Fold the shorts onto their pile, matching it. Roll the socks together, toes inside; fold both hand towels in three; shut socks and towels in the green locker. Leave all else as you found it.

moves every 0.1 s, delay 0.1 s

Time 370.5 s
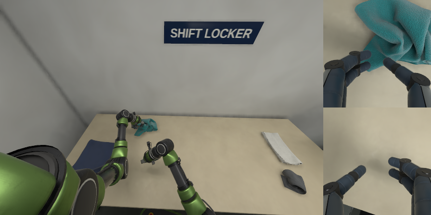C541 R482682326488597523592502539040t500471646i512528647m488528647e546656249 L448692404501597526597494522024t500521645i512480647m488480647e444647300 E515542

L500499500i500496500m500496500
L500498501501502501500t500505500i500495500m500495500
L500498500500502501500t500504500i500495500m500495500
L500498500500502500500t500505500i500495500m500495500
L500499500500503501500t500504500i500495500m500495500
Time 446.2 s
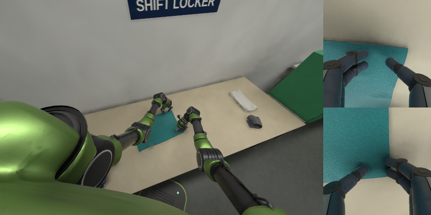C551 R541715358500600500591500542029t500476645i512523646m488523646e557636281 L515710406500600500592500539030t500524646i512477647m488477647e472637318 E522552

Rm500501500 L519506504
R500501498 L508510501
L504510500
Ri500501501 L502508499
Rm500501501
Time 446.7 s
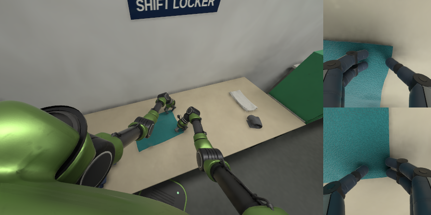C551 R541715357500600500591500542030t500476645i512523646m488523646e557636281 L520713407501600500592500539030t500524646i512477647m488477647e475633322 E522552

hold
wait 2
L500500499
L500501499
R500502498
hold
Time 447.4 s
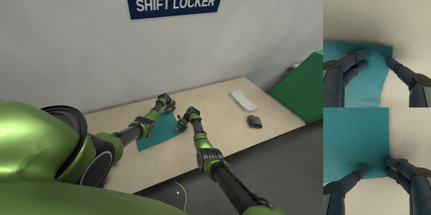C551 R541715358500600500591500542030t500476645i512523647m488523647e557636281 L520714407501600500592499539030t500524646i512477647m488477647e475633322 E522552

L500500499i500501500
L500501499
hold
hold
Ri500501500 L500501498
Rt500499501
hold
Lm500501500
R500503498
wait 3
R501502498 L500502499
Rt500502500i500498500m500498500 Lt500499500
Rt500506498i500497499m500496499 Lt500494498i500504499m500504499
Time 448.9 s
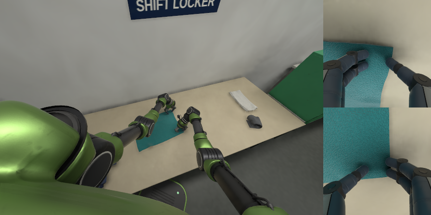C551 R541715358500600500591500542029t500476646i512523646m488523647e557636282 L520714407501600500592500539029t500524646i512477647m488477647e476632323 E522552

Rt500511496i500493498m500492498 Lt500489497i500508498m500508498
Rt500513495i500490497m500490497 Lt500487495i500511497m500510497
Rt500511497i500491498m500492498 Lt500489496i500510497m500509497
R500501498t500508497i500493498m500493498 Lt500492497i500508498m500508498
R499501499t500505499i500495499 Lt500497500i500504500m500504500
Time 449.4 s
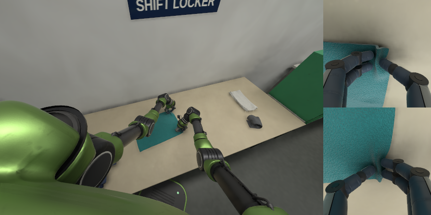C551 R541715357500600500591500542005t500491641i512513644m488513644e557636281 L520715407500600500592500539004t500509641i512488643m488488643e475632322 E522552

Rt500500501i500498501m500498501 L500500498t500501502i500501501m500501501
R500501499t500497503i500501502m500501502 L500501498t500503502i500499501m500499501
Rt500496503i500502502m500502502 Lt500503502i500498501m500498501
Lt500503502i500497502m500498502
Lt500504502m500497502
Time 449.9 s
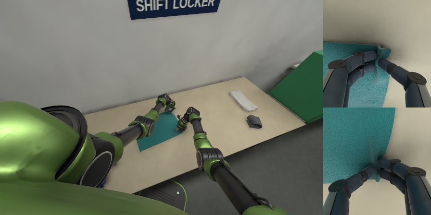C551 R541715358500600500591500542004t500490643i512511645m488511644e557636282 L520715407501600500592499539004t500511643i512489644m488489644e476632323 E522552

R500503498t500497501i500503501 L500502498i500497502
Rt500497502m500503502 Lm500497501
R500502498t500495502i500504502m500505502 L499502498t500504502i500496502m500497502
Rt500500501i500501501m500501501 Lt500498500i500500501m500501501
Rt500505498i500496499m500497499 Lt500493497i500504499m500505499
Rt500508496i500494498m500494498 Lt500488495i500508497m500508497
Rt500508496i500493498m500493498 Lm500507497
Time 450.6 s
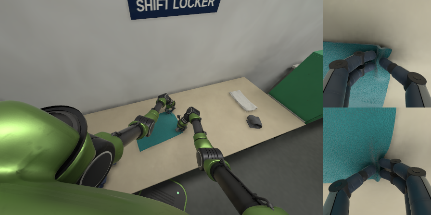C551 R541715358500600500591500542002t500491643i512510645m488510644e557636282 L520715408501600500592499539001t500509643i512490644m488491645e476632323 E522552

Rt500508497i500494498 Lt500492497i500506498m500507498
Ri500494498m500494498
R500502498
Rt500508497i500494498 L500501498i500506498m500507497
Lt500492496
hold
Ri500493498m500493498 Li500506498
hold
Rt500508496
Rt500509496
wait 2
R497495497503500499500 L497494497502500499500
R494488495507500499500 L493487495505500497500
R490481493510500498500 L490480494507500496500
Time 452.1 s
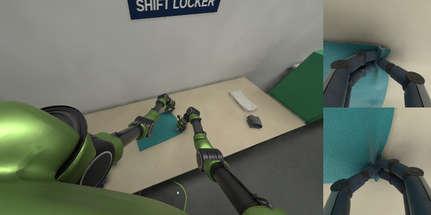C551 R540714357501600503591498542000t500493643i512509645m488508645e556638278 L519714407502600502592498539000t500508642i512492644m488492645e474635320 E522552

R489477492511499498500i500493497 L488476492508500495500i500506498
R488476491511499498500 L488475491508500495500
R487479491510499498500 L486478491508499495500
R485482490511499497500 L484482491508499493500
R482485490512499496500 L481485490509499491500
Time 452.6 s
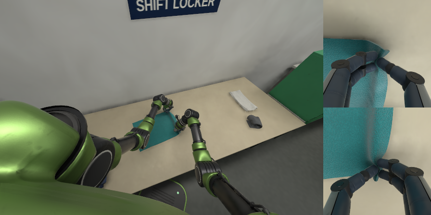C551 R535705355503598518590489542000t500493643i512509645m488508645e554646265 L514705404509599514591486539000t500508642i512492644m488492644e468644307 E522552

R478487488513498494500 L478488489510498489500
R476488487513498494500m500493497 L476488487510498489500
R475489486514498494500 L475489486510498488500
R475490486514498494500 L475489486510498488500
R475492486514498494500 L474492487511498488500
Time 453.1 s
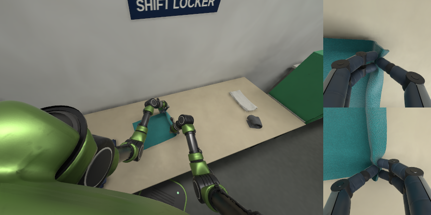C551 R526700350511592537587474541000t500494643i512509645m488508645e552651252 L505700400524593528586466537000t500508642i512493644m488493644e460651293 E522552

R475494486513498494500 L474495487510498488500
R473499486510498492500 L472500486509499487500
R472504486507499491500 L471505486507499486500
R470509485505499489500 L469510485506500485500
R469513485504500489500 L469513485506500484500
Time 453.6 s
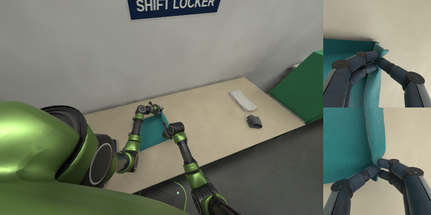C551 R515700345520585549582458538000t500494642i512509645m488508645e549653244 L494700395540583539577446534000t500508642i512493644m488493644e455654281 E522552

R469515485504500489500 L469515486506500484500
R471515486504500490500 L471516486505500485500
R474516487503499491500 L474516487504500487500
R477516488503499493500 L477516488504500490500
R479517489502500495500 L479517489503500492500
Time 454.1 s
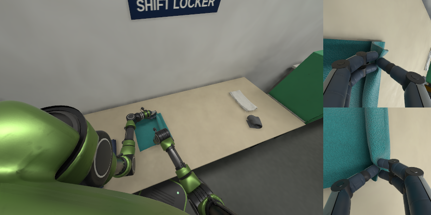C551 R504707340532578554575445536000t500494642i512509645m488508645e545653243 L482706390556570545565429529000t500508643i512493644m488493644e453655278 E522552

R482516490502500496500 L482516491502500494500
R488511493501500497500 L488511493501500496500t500491496
R494506496
L498501498
hold
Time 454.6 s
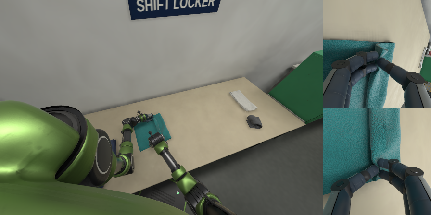C551 R499711338535576555573441535000t500494642i512509645m488508645e543653244 L477711387560565546560425528000t500508643i512493644m488493644e451655278 E522552

hold
R500499499t500507497i500493498m500493498 L501499499499500503500m500506498
R499498498501500499500t500506498i500494498m500494498 L500499499499500505500t500492497m500505499
R498498498t500503499i500496499m500497499 L500498498498500507500t500496499i500502500m500502500
R498497498t500495501i500503500m500503500 L499498498498500508500t500504501i500495501m500495501
R498498498501500499500t500489502i500507501m500508501 L499497499497500509500t500509502i500491502m500491502
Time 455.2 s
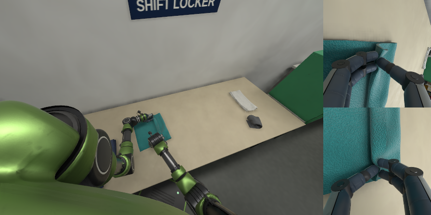C551 R498711337536575555572440535000t500493643i512509646m488509645e543653244 L477711387556569545564429529000t500508643i512493645m488492645e452655277 E522552

Rt500490503 L499497499497500509500t500509502
R498498498501500498500t500489502i500509501m500509501 L499498498497499508500t500510501i500491501m500491501
R498498498500500499500t500494501i500505501m500505501 L499498498497499508500t500505501i500495501m500495501
R497498498497501503500t500496500i500504500m500504500 L498498497496500510500t500504500i500495500m500496500
R496499498493501509500t500498500i500503500m500503500 L497499498494501513500m500497500
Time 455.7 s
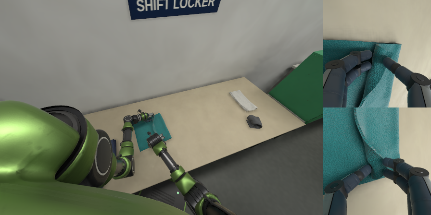C551 R497710337537574556571439534022t500479646i512519647m488519646e542652244 L476711387547578542572439532021t500520645i512482647m488481647e453655276 E522552

R496499498491502513500 L496499497493501515500t500502500
R496500498490502514500t500498500i500502500 L496499498492501515500t500502500i500498500m500498500
R496500497490502514500t500499500m500501500 L495500497492501515500
R495501497490502514500t500499500i500501500m500501500 L495500497492501515500m500499500
R495501497490502515500 L495500496492501515500
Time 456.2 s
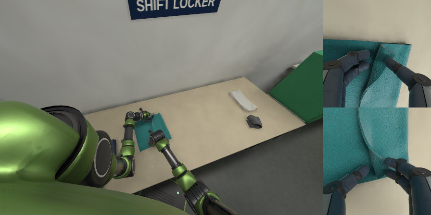C551 R495711336524586544581457539027t500477646i512522647m488521646e543652246 L474711386531590532583458537027t500523645i512478646m488478647e453655277 E522552

R495501497489502515500t500499500i500501500m500501500 L495500496491501515500t500501500i500499500m500499500
R494501496489502515500t500499500i500501500m500501500 L494500496491502515500m500499500
R492500495489502514500 L492500496492502515500
R488500494491502511500 L488500494493501513500
R484500492492501509500 L484500491494500510500
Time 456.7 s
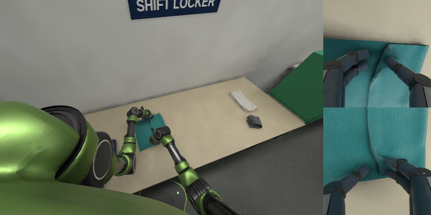C551 R492712335507595529589481542029t500476646i512523647m488523647e544651249 L471712384511597520591482538029t500524645i512477647m488477647e454655280 E522552

R480500490493501507500 L480500490494500508500
R478500489493500507500 L477499489494500507500
R477498489493500506500 L477498489494500507500
R477496489493500506500 L478495488495500506500
R478491489495501504500 L479491489496501505500
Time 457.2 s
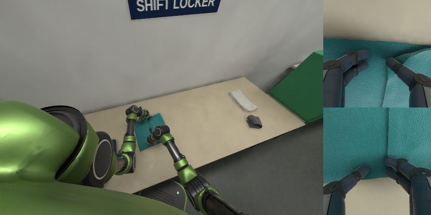C551 R483712331497598519591494542029t500476646i512523647m488523647e542650252 L462712380500599512592495539029t500524645i512477647m488477647e453655281 E522552

R479487488497502503500 L479486488
R480482489498502501500 L481482488498501501500
R481479489498502500500 L482479488
R482478490499502500500 L482478488
R482478489499502500500 L482478488499501500500
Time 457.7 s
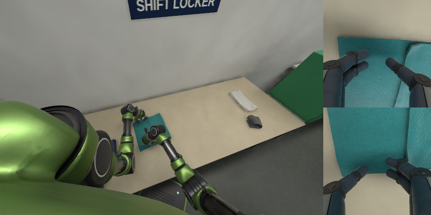C551 R474706326495599514592499540029t500476646i512523647m488523647e539650252 L453706376497600509592499538029t500524645i512477647m488477647e452655279 E522552

R482478490499502500500 L482478488
R483478490499502500500 L483479489498501500500
R488484493 L488484492
hold
hold
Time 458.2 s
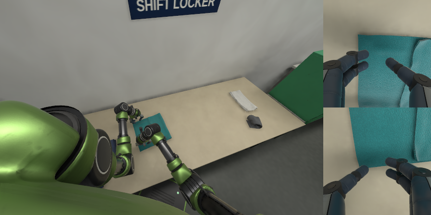C551 R468698323496599513593499538029t500476646i512523647m488523647e537649252 L447698372498600507593500537029t500524645i512477647m488477647e451655278 E522552

R500499498 L501499499500500500500
hold
hold
hold
R495510498496501499500 L495510500498500499500
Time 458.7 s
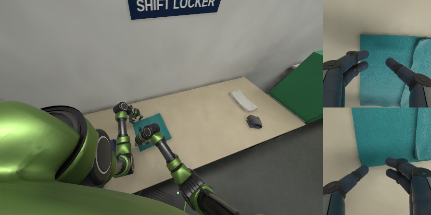C551 R467697323496599513593499538029t500476646i512523647m488523647e537649252 L447698372498600507593500537029t500524645i512477647m488477647e451655278 E522552

R490521498492501498500 L490520502496500499500
R486530498489500497500 L486529504495500498500
R485532498490500497500 L485531505495500498500
R489527498493500498500 L489526503
R494521497 L494520501
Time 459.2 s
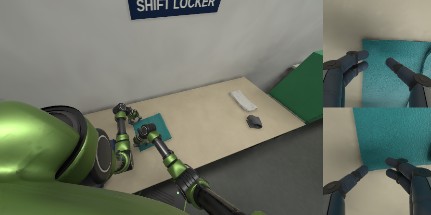C551 R462708322500600501593500537029t500476646i512523647m488523647e531645258 L442708373500600500593500537029t500524645i512477647m488477647e449654283 E522552

R498516497 L498515499
R500513497 L499512498
R500508499 L499509498
R500504499500500500500 L499504499500500500500
L500501500
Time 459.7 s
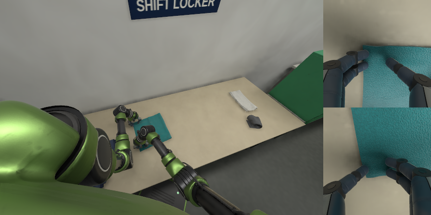C551 R462714321500600500593500537029t500476646i512523647m488523647e530644260 L441714373500600500593500537029t500524645i512477647m488477647e449654283 E522552

R500500499
L501499499
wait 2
R501501499 L501500499
R500503499 L500501499
R500504499
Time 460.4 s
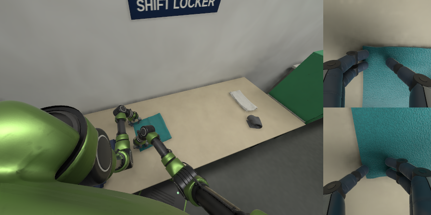C551 R462714321500600500593500537029t500476646i512523647m488523647e530644260 L441714373500600500593500537029t500524645i512477647m488477647e449654284 E522552

R500504499 L500500499
L501500499
R501503498 L501501499
hold
R501502498t500499500 L500501499
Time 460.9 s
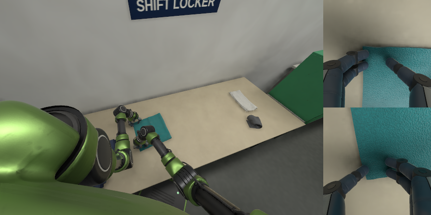C551 R461715322500600500593500537029t500476645i512523647m488523646e529644261 L441714373500600500593500537029t500524645i512477646m488477647e449654284 E522552

hold
Rm500501501 L500501499
Ri500501500
hold
Lm500499500
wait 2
L501501499i500499500
R501503499 Li500499501
Rt500502500i500499500m500498500 Lt500498500i500501500m500501500
Rt500508498i500494499m500494499 L500502499t500492498i500506499m500506499
R501502498t500513495i500490497m500489497 Lt500487495i500511497m500510497
Rt500514495i500489497m500489497 L500501499t500486495i500511497m500511497
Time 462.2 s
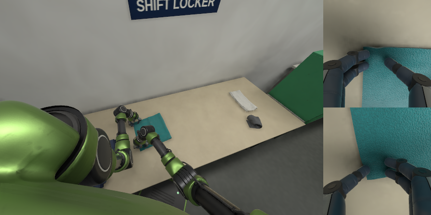C551 R461715322500600500593500537017t500483643i512518645m488518645e529644261 L441715374500600500593500537017t500517643i512482645m488482645e449654284 E522552

Rt500510497i500491498m500491498 Lt500490497i500509498m500509498
R501501498i500494499m500494499 L501500498t500494499i500506499m500506499
R501501498t500502501i500497500m500497500 L501500498t500498501i500503500m500503500
R501502499t500499502i500500501m500500501 Lt500501502i500501501m500501501
Rt500497502i500501501m500501501 L500501499t500502502i500500501m500500501
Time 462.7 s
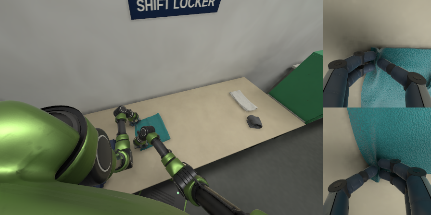C551 R461715322500600500593500537001t500492642i512510644m488510644e530644260 L441715373500600500593500537002t500509642i512489644m488489644e449654284 E522552

Ri500502502m500502502 Lt500503502i500499501m500499501
Rt500496502
Rt500496502i500503502m500503502 Lt500503502m500498502
L501502499i500498501
Rt500496502i500504502m500504502 Lt500504502i500497502m500497502
Rt500498501i500502501m500502501 Lt500502501i500498501m500498501
Rt500503499i500499500m500499500 L500502499t500498500i500501500m500501500
Rt500507498i500495499m500495499 Lt500496498i500503499m500503499
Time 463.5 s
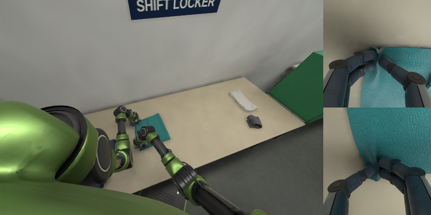C551 R461715322500600500593500537005t500488644i512511645m488510645e529644261 L441715374500600500593500537004t500511644i512489645m488489645e449654284 E522552

Rt500507498 L500501499t500497499i500502500m500502500
Rt500508497i500493498m500493498 Lt500494498i500505499m500505499
R500502498t500509496i500493498m500493498 Lt500491496i500508497m500507497
L501502499t500490496m500508497
Rt500509496i500493498 Li500508497
Rm500493498
L500501499
Rt500509496
hold
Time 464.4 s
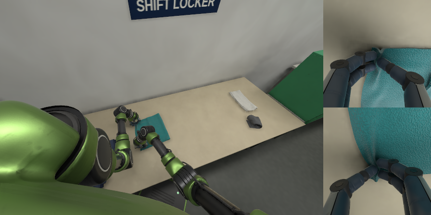C551 R461715322500600500593500537000t500492643i512508645m488507644e529644261 L441715374500600500593500537000t500508643i512491645m488491645e449654284 E522552

Rm500493497
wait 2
R505495499502500503500 L504494500501500503500
R509487501504500506500 L508486501502500506500
R512481502506500509500 L511480502503500508500
R513477503507500510500 L512476503503500509500t500490495m500508497
R514478502507500510500i500493497 L514477503503500509500
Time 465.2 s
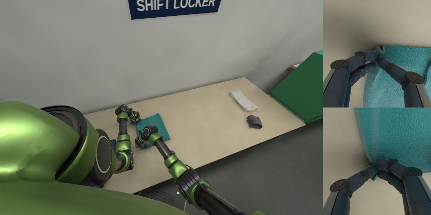C551 R464710322492599505593506537000t500492643i512507645m488507644e535648255 L443710374493600503593506537000t500508643i512491645m488491645e451654281 E522552

R515479503507501510500 L515479504503500509500
R517482505507502512500 L518482506502501511500
R520484507506502514500 L521484507502501513500
R524487508506503516500 L524486509501502515500
R526488509505503517500 L526487509501502515500
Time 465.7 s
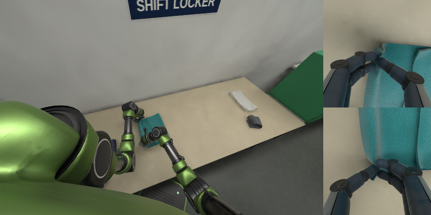C551 R471703325474595515591519536000t500492643i512507645m488507644e544652248 L450703377476597505591520537000t500508643i512491645m488491645e454654282 E522552

R527490509505503517500 L527488509502502515500
R527490509505503517500 L527489509502502515500
R527492509506503517500 L527491509502502516500
R527494509505503517500 L527493510501502516500
R527499509503503515500 L527498509500501515500
